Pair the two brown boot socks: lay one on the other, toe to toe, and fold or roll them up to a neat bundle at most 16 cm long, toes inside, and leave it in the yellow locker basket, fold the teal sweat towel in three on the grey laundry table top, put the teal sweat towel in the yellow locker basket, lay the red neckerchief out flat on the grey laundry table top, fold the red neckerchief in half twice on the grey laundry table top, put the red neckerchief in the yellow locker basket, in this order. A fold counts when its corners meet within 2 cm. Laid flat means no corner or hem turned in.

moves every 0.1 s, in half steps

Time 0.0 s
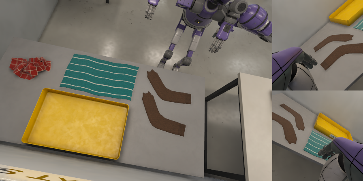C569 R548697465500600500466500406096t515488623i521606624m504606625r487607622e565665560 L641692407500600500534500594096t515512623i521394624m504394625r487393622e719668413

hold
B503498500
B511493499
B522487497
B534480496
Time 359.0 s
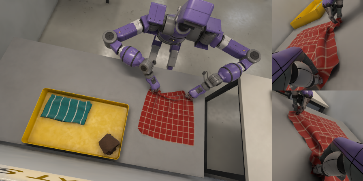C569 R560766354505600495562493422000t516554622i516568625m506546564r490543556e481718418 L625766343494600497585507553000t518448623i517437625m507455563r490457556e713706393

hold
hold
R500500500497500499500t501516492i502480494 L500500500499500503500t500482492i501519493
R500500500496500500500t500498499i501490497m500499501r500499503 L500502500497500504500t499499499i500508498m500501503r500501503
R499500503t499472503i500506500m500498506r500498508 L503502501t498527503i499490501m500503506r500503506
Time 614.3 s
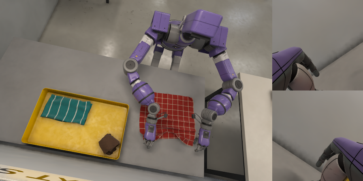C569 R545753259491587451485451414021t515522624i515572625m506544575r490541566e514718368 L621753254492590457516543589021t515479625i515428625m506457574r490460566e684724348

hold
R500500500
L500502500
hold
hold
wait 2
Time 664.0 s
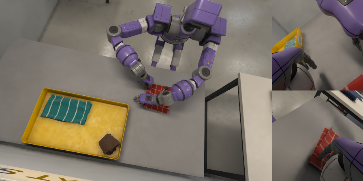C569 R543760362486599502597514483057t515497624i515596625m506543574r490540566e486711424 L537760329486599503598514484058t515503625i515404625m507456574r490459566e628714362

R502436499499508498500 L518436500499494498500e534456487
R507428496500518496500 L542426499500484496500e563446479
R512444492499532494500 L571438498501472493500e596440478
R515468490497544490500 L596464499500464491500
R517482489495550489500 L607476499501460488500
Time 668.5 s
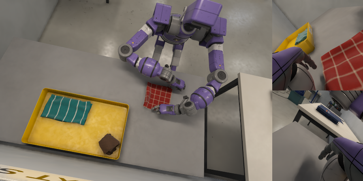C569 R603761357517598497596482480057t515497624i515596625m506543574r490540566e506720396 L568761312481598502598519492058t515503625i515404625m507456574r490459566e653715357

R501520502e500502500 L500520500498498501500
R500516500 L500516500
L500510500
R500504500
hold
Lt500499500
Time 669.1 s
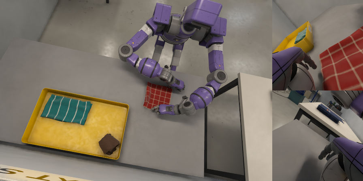C569 R603764357517598496596483480058t515497624i515596625m506543574r490540566e506720396 L568764313481598501598519492058t515503624i515404625m507456574r490459566e653716357

R500504500500500500500
L504508503
L507508505501502502500
L511508508
Rt501500501 L511510508
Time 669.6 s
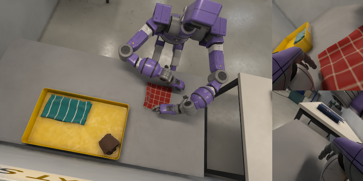C569 R603764357516599496596483480058t515497624i515596625m506543574r490540566e506720396 L569764314481598501598519491056t513501624i515404625m507456574r490459566e655716357

L511510508
L509512509t503502499
L507512505503500501500
Lt505503500
L503510501t505504500
Rt501500499 Lt506504500
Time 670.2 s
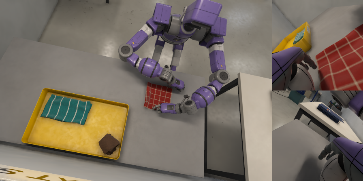C569 R603764357516599496596483480057t515498625i515596625m506543574r490540566e506720396 L570764315481598501598519491056t513501624i515404625m507456574r490459566e657716357

Lt506504500
Lt505504500
R500496500 L503504501e504496498
R500478500 L503484501t504503500
R488456499500506500500 L506460504501494502500
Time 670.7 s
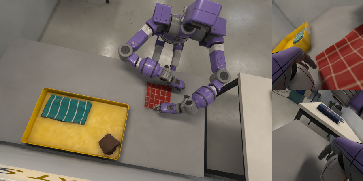C569 R603762357517599496596483480057t516497624i515596625m506543574r490540566e506720396 L571763315482598502598518491060t518505624i515404625m507456574r490459566e658715357

R464438500502520504500t499500500 L515438512501480497500t500499500
R442438500503534505500 L525438523501464493500t497498500
R424448500505544509500 L532448533502452490500t497498500e572412513
R415460500505550509500 L537460537504446489500
R410464499505552511500 L540464538505444488500t499499500
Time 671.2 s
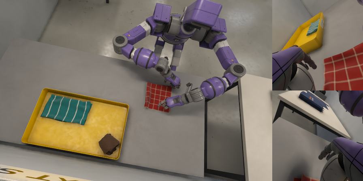C569 R587748357510599495586489450057t515497624i515596625m506543574r490540566e496710406 L578749321489599497596512525058t516503624i515404625m507456574r490459566e673696359

R414472499506552508500e466466553 L536470540506446490500
R422482492507554505500 L533480544507448492500
R429492489507556505500 L529490548505452493500
R436500483504556504500 L527500549504456496500
R439502482504556504500 L526502552504458496500e516488510
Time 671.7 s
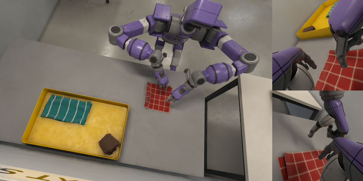C569 R566744355503600497551496414057t515497624i515596625m506543574r490540566e489705417 L587744333496600498576504565058t515503624i515404625m507456574r490459566e679678366

R442504482504554503500 L524504553504460496500e511500504
R446502482504550503500 L522504547504462496500
R458502488504538503500 L515502535504470498500
R474502493503524501500 L509502522504482498500
R489502496501512502500 L505502511
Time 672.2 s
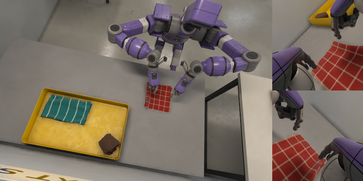C569 R554744351501600500514500401057t515497624i515596625m506543574r490540566e488704419 L592745344499600500554500584058t515503624i515404625m507456574r490459566e680677367

L502500504502498499500
hold
R500500500
L502502495498504501500
L506506481493510504500
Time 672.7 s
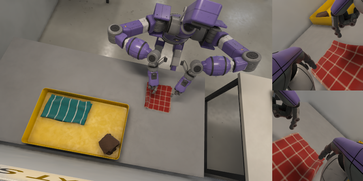C569 R553745351500600500512500401057t515497624i515596625m506543574r490540566e488704419 L593745344499600500554500584058t515503624i515404625m507456574r490459566e680677367

L512512462487520509500
L518518439480532514500
L525522425477540521500e569550517
L527526417477542525500e561548518
L526524424479540524500e541534515
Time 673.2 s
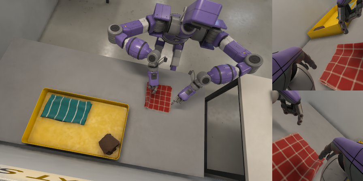C569 R553745351500600500512500401057t515497624i515596625m506543574r490540566e488704419 L597750328483598486574522564058t515503624i515404625m507456574r490459566e693688369

L519516445485528519500e520516508
L511508468490516512500
L508506476494512510500
L503512483497514508500
L505506475496512509500
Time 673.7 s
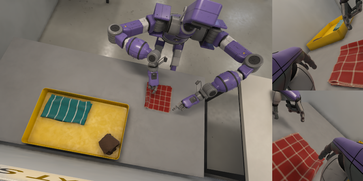C569 R554745351500600500512500401057t515497624i515596625m506543574r490540566e488704419 L599753318468593483581536546058t515503624i515404625m507456574r490459566e693686370

L511500468491508509500e470470493
L513502469492510511500e488498495
L512512471496516511500e486510489
L510512470496516509500e480508488
L504508482
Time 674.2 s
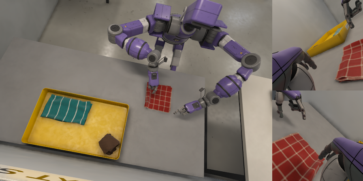C569 R553745351500600500512500401057t515497624i515596625m506543574r490540566e488704419 L602755310458589482582546534058t515503624i515404625m507456574r490459566e687683367

L501502493499502503500
hold
hold
R496502488497498499500 L491498496501492497500
R491502473495498498500 L478494493503482492500
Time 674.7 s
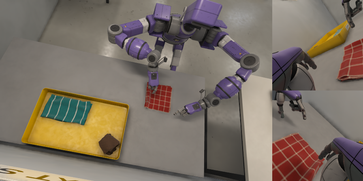C569 R553745350500600499513499401057t515497624i515596625m506543574r490540566e488704419 L601755309458589482581546535058t515503624i515404625m507456574r490459566e686684367

R485504456490498498500 L461490489507468487500
R483504444488498499500e504502494 L451486487510460484500e499542489
R481506436486496498500 L449484483512454483500e478542480
R478506430486496498500 L446482478513450482500e446522473
R476508431486496498500 L442484478514450484500e419496474
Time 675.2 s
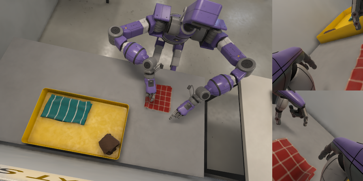C569 R549746335502599489516489402057t515497624i515596625m506543574r490540566e489706416 L590752305478595479568530567058t515503624i515404625m507456574r490459566e681690363

R476510427485496496500 L439486482516452487500e405486476
R478530426487498497500 L444502490511464490500e413490483
R483548426 L453520499506480495500
R488550441 L466526504501490497500
R491538460 L478522505
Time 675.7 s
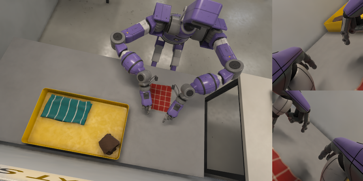C569 R544754316504598482517482403057t515497624i515596625m506543574r490540566e493711410 L577754303491598484549519585058t515503624i515404625m507456574r490459566e661690359

R495520480
R499506494 L496502502
hold
hold
R515514504 L500522500501502502500
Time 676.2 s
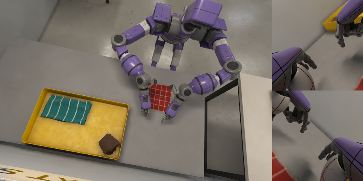C569 R543757314503598482517481403057t515497624i515596625m506543574r490540566e494712408 L576755303491598483549519585058t515503624i515404625m507456574r490459566e660691358

R528526506497500499500 L500540500
R527530504 L500540500
R514524502 L500528500
R505522502 L500520500
R503516501 L500514500e495504498
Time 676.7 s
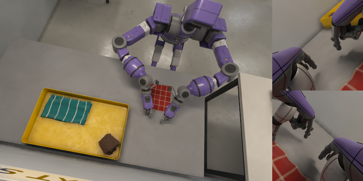C569 R548763314504598480517480404057t515497624i515596625m506543574r490540566e496716407 L576763303490598483549519585058t515503624i515404625m507456574r490459566e660696357

R503510501e501500497
hold
Rt502499500
hold
Rt502500501 L499506498500500500500
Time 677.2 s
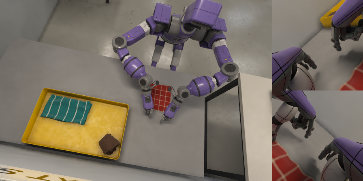C569 R548764315504598481517480403057t514498624i515596625m506543574r490540566e496715407 L576763303490598484549519585057t515502624i515404625m507456574r490460566e659695357

Rt503499501 L502506499
R500506500500500500500 L506508499
L510508497t500500501
R500508500 L511510499
L513510498t499501500
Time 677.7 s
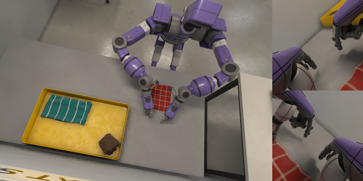C569 R548763315504598481517481403057t515498625i515596625m506543574r490540566e496715407 L577763303490598484549519585056t516501625i515404625m507456574r490459566e660695358

L514512497
Rt503499499 L513512498t498503499
L508512498
Lt496503499
L504512498t496503499
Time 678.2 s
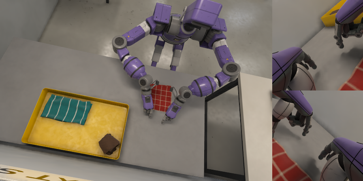C569 R548764315504598481517481403057t516497624i515596625m506543574r490540566e496715407 L578763303490598484549518585057t517502624i515404625m507456574r490460566e662695358

hold
Rt501499500 Lt496503500
hold
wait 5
Lt498501499
Rt500499500
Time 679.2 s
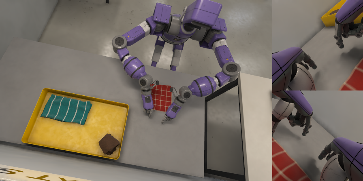C569 R548764315504598481517481403058t516497624i515596625m506543574r490540566e496715407 L579763303490598484549518585058t515503625i515404625m507456574r490459566e662695358

Rt500499501
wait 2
Rt500499500
hold
Rt500499499 Lt498500499
hold
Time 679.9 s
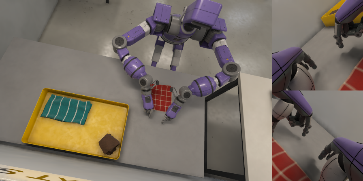C569 R548763315504598481517481403057t515498625i515596625m506543574r490540566e496715406 L579764303490598484549518585058t515503624i515404625m507456574r490459566e662695358

Lt498500500
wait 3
Lt499499500
hold
hold
L505512502497498499500t499499501
L508514503
